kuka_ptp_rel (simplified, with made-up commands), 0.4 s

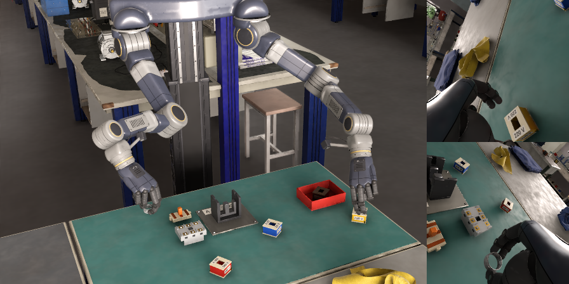R joints -17 49 60 75 -5 -93 -76, 577 -244 101, 0 0 -100, 77 64 0, 23, tips 15 28 124, 24 66 125, 6 65 124, -10 43 56, -22 41 51. L joints 46 61 -71 47 69 -45 -44, 666 381 59, 13 23 -96, -86 52 0, 59, tips 15 -9 124, 23 -84 125, 6 -84 125, -10 -40 66, -21 -39 60. Torso joints 620. Base. Camera 1966 -331 975, -88 18 -44, 22 98 -3

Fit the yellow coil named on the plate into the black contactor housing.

R: GRIP(7.2)
L: PTP_REL {A1 0.46, A2 -0.80, A3 -0.32, A4 0.74, A5 -0.67, A6 0.42, A7 0.39}
L: GRIP(56.8)
L: SET_thumb({thumb_x 1.0, thumb_y -3.1, thumb_z 0.0})
L: SET_index({index_x 0.0, index_y 2.2, index_z 0.0})
L: SET_middle({middle_x 0.0, middle_y 1.2, middle_z 0.0})
